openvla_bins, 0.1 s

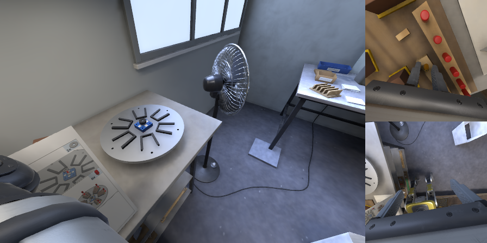R 289 -41 150, 0 76 65, 88 31 -36, 110. L -558 263 352, 0 76 65, 12 64 -75, 26. Base. Head 28 41. Camera 1352, 0 -76 -65

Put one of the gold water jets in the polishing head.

128 128 128 128 128 128 255 128 128 128 128 128 128 0 128 128 128 128 128
